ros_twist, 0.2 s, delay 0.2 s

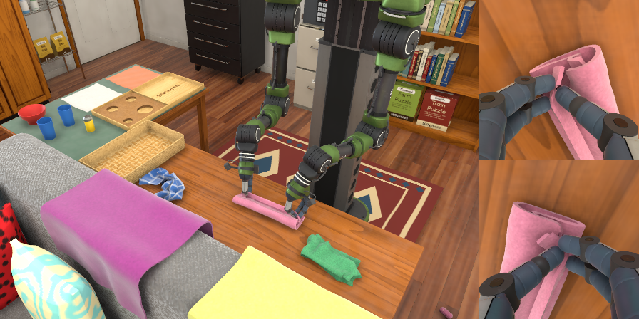R 507 -103 36, 1 0 -100, -89 -45 0, 0, tips 0 -4 145, 12 8 145, -12 13 147. L 501 113 36, 0 0 -100, 89 -45 0, 1, tips 0 5 146, 12 -12 147, -12 -14 146. Base. Camera 1440 559 1065, -64 -47 -61, -58 81 -2

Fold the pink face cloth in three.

right_twist: {linear: {x: 0.000, y: 0.000, z: 0.000}, angular: {x: 0.00, y: 0.00, z: 0.00}}
right_gripper: {position: 0.029}
right_thumb: {thumb_x: 0.000, thumb_y: -0.019, thumb_z: 0.001}
right_index: {index_x: 0.000, index_y: 0.011, index_z: 0.005}
right_middle: {middle_x: 0.000, middle_y: 0.000, middle_z: 0.000}
left_twist: {linear: {x: 0.000, y: 0.000, z: 0.000}, angular: {x: 0.00, y: 0.00, z: 0.00}}
left_gripper: {position: 0.028}
left_thumb: {thumb_x: 0.000, thumb_y: 0.014, thumb_z: 0.001}
left_index: {index_x: 0.000, index_y: -0.006, index_z: -0.002}
left_middle: {middle_x: 0.000, middle_y: -0.009, middle_z: 0.002}
cmd_vel: {linear: {x: 0.000, y: 0.000}, angular: {z: 0.00}}
